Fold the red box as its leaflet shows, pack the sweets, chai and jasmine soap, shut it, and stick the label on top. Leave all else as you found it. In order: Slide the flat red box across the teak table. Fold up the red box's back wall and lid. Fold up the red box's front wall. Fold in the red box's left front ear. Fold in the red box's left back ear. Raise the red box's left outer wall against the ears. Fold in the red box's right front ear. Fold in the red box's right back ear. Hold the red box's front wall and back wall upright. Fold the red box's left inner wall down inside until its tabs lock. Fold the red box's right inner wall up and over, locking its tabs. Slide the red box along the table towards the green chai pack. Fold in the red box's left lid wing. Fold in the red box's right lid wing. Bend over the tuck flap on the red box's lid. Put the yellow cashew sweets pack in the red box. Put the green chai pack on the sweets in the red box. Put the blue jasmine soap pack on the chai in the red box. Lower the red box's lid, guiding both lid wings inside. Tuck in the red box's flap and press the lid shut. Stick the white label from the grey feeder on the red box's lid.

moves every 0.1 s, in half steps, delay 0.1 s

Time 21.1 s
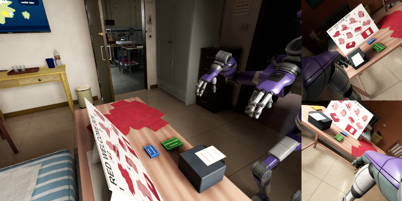C526 R580585456500600500409500458096t515488623i521606624m504606625r487607622e646580509 L593565367500600500591500542096t515512623i521394624m504394625r487393622e646528309

hold
R500496500 L500494500e496506500
R500482500e495494496 L501482502e489514502
R501466502e491484494 L503466501e486510504
R500452500e492470495 L500454500e488500507
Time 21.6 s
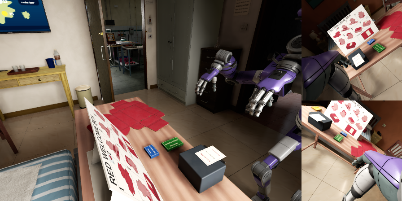C526 R580583456500600500409500458096t515488623i521606624m504606625r487607622e645579509 L593562367500600500591500542096t515512623i521394624m504394625r487393622e645529309

R502444499e492458498 L500444500498500501500e490492511
R500440500e489454497 L500442500e491488513
R500444500e492456498 L500444500e493484511
R500454500e497458499 L500454500e495482510
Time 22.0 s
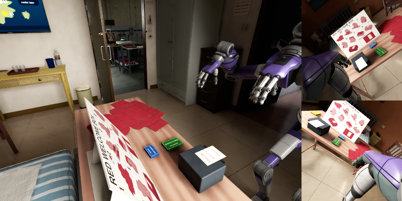C526 R580571457500600500409500458096t515488623i521606624m504606625r487607622e643571508 L593550367499600500591501542096t515512623i521394624m504394625r487393622e643527311

R500458500e499460498 L500458500e496484509
R497454499e496460498 L500454500e496486512
R499458498e496464498 L497458499e496486512
R500468500e500470496 L497470499502500499500e499482506
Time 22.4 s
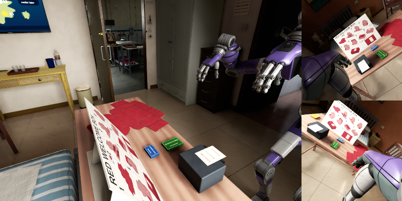C526 R580562457500600500409500458096t515488623i521606624m504606625r487607622e642562507 L593541367499600500591501542096t515512623i521394624m504394625r487393622e642524313

R500486500e499490494
Re498500497
hold
hold
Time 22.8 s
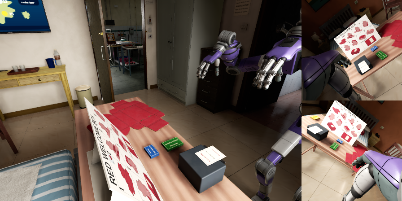C526 R580559456500600500409500458096t515488623i521606624m504606625r487607622e642559506 L593539367500600500591500542096t515512623i521394624m504394625r487393622e642522314

hold
hold
R500500500e493510493
Re484524482
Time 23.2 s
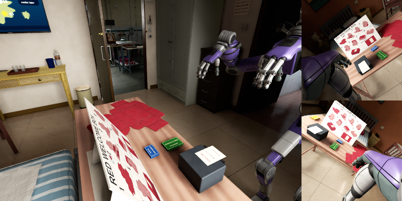C526 R580559456500600500409500458096t515488623i521606624m504606625r487607622e642559506 L593538367500600500591500542096t515512623i521394624m504394625r487393622e642522314

Re477534474
Re474536469
Re472536466
Re471534464
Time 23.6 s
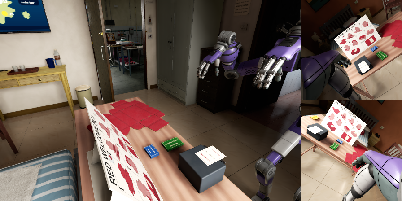C526 R580559457500600500409500458096t515488623i521606624m504606625r487607622e637565502 L593538367500600500591500542096t515512623i521394624m504394625r487393622e642522314

Re468534461
Re475526468
hold
hold
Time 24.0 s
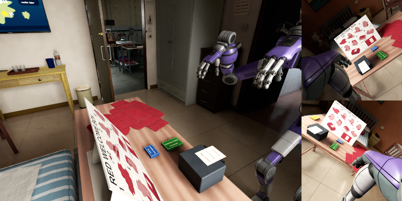C526 R579559456500600500409500458096t515488623i521606624m504606625r487607622e632572494 L593538367500600500591500542096t515512623i521394624m504394625r487393622e642522314

hold
hold
B501498500
B501495500
B502493500
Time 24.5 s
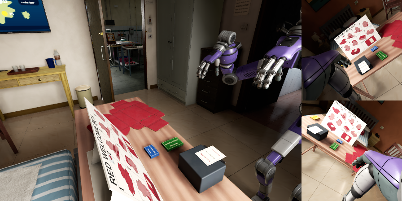C526 R579559457500600500409500458096t515488623i521606624m504606625r487607622e631572494 L593538367500600500591500542096t515512623i521394624m504394625r487393622e642522314

B502491500
B502489501
B503486501
B504484501
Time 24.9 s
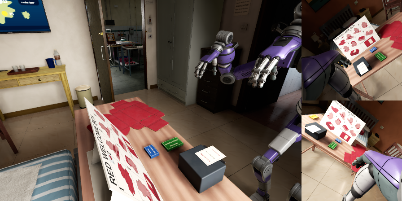C526 R577559460500600500409500458096t515488623i521606624m504606625r487607622e629572497 L590538370500600500591500542096t515512623i521394624m504394625r487393622e640522317

B504482500
B505480500
B505478501
B506475501
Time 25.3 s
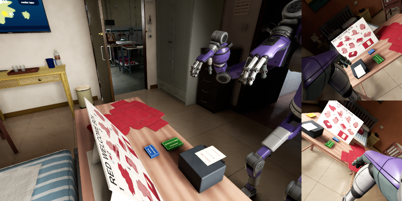C526 R572559466500600500409500458096t515488623i521606624m504606625r487607622e624572503 L585538376500600500591500542096t515512623i521394624m504394625r487393622e635522323

B506473501
B506472501
B507471501
B507470501
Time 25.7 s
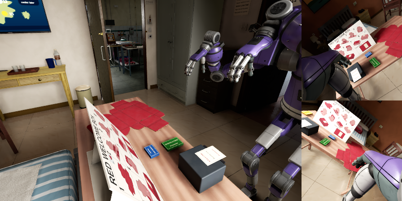C526 R565559475500600500409500458096t515488623i521606624m504606625r487607622e617572511 L578538385500600500591500542096t515512623i521394624m504394625r487393622e629522331

B508468501
B508466501
B508464501
B508462501
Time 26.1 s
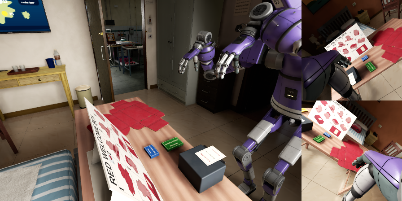C526 R557559484500600500409500457096t515488623i521606624m504606625r487607622e608572522 L571538394500600500591500543096t515512623i521394624m504394625r487393622e621522342

B509462501
B509462501
B510460501
B510460501
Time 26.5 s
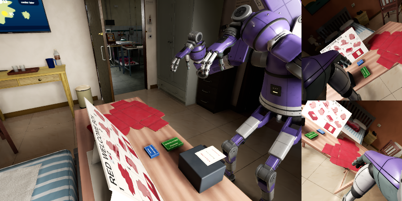C526 R545559498500600500410500457096t515488623i521606624m504606625r487607622e598572534 L560538408500600500590500543096t515512623i521394624m504394625r487393622e611522354

B510458501
B509459502
B510457502
B510458501
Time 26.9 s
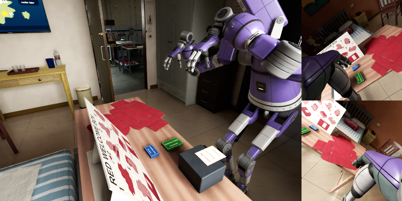C526 R534559511500600500410500457096t515488623i521606624m504606625r487607622e587572548 L549538421500600500590500543096t515512623i521394624m504394625r487393622e600522368

B510457501
B510457501
B510458502
B510459501
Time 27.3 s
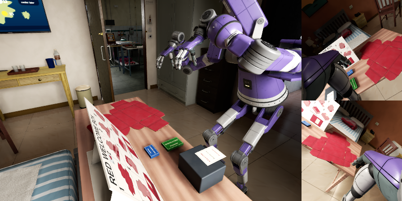C526 R523559525500600500410500457096t515488623i521606624m504606625r487607622e575572562 L537538435500600500590500543096t515512623i521394624m504394625r487393622e589522382

B509459501
B509459501
B510458502
B510460502
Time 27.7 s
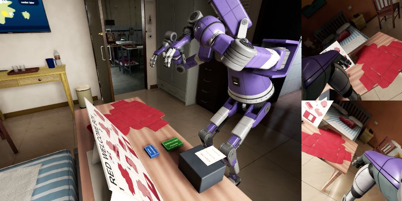C526 R512559538500600500410500456096t515488623i521606624m504606625r487607622e564572575 L527538449500600500590500544096t515512623i521394624m504394625r487393622e579522395

B509461501
B509461501
B509462501
B509464501
